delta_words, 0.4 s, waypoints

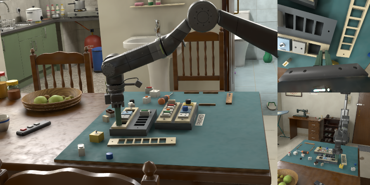R -111 509 1459, 0 100 -1, 12 -1 -99, 8. Base. Camera 573, -2 26 96, 100 7 0

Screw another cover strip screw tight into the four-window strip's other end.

R down 1 away 1 tipaway 0 open 15 B500500500
